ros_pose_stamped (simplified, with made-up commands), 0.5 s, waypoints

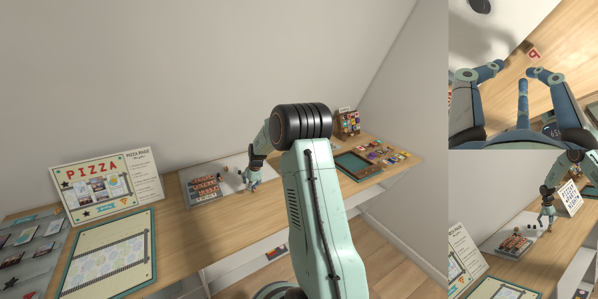R 478 -156 64, 1 1 -100, -96 -28 -1, 31, tips 0 -43 147, 12 7 147, -12 7 146. Base. Camera 49 177 736, 73 -30 -62, -38 -93 0
pose: {position: {x: 0.4781, y: -0.1556, z: 0.0642}, orientation: {x: -0.799, y: 0.601, z: 0.002, w: 0.007}}
gripper: {position: 0.0312}
thumb: {thumb_x: 0.0000, thumb_y: -0.0434, thumb_z: 0.1469}
index: {index_x: 0.0116, index_y: 0.0071, index_z: 0.1468}
middle: {middle_x: -0.0119, middle_y: 0.0068, middle_z: 0.1462}
base: {forward: 0.0000, left: 0.0000, turn_left: 0.000}

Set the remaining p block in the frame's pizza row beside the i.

pose: {position: {x: 0.4627, y: -0.1861, z: 0.0490}, orientation: {x: -0.695, y: 0.719, z: 0.000, w: 0.002}}
gripper: {position: 0.0309}
index: {index_x: 0.0115, index_y: 0.0070, index_z: 0.1469}
middle: {middle_x: -0.0118, middle_y: 0.0068, middle_z: 0.1463}
